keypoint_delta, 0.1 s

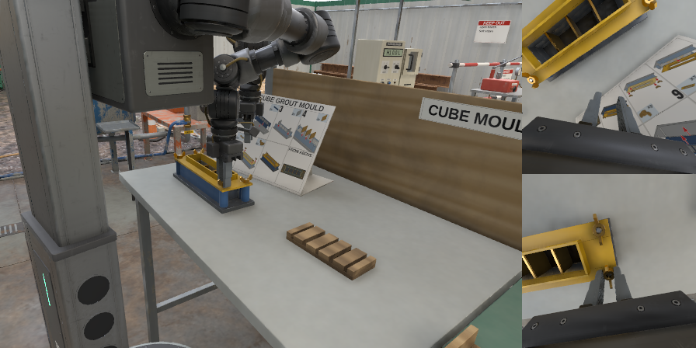R -86 368 902, 0 100 0, 61 0 -79, 18. L -29 304 1125, 0 100 0, 13 0 99, 28. Base. Camera 1277, 1 36 93, 100 -4 0

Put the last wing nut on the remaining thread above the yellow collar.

R500502500511500487489500514 L500500500 B500500500
